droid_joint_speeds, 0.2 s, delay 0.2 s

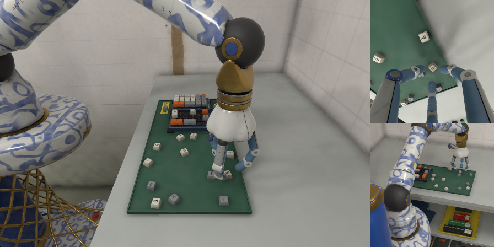R joints 0 54 -27 68 23 63 30, 624 -153 42, -1 -1 -100, 52 -85 1, 37, tips 0 -26 147, 23 13 147, -23 13 147. Torso joints 497. Base. Camera 554 -497 372, -4 84 -54, 100 3 -3

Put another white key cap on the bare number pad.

[0.00, 0.01, 0.00, 0.00, 0.00, -0.01, 0.00, 0.74, 0.000, 0.000, 0.000, 0.000, 0.000, 0.000, 0.000, 0.000, 0.000, 0.000, 0.000, 0.000, 0.00]
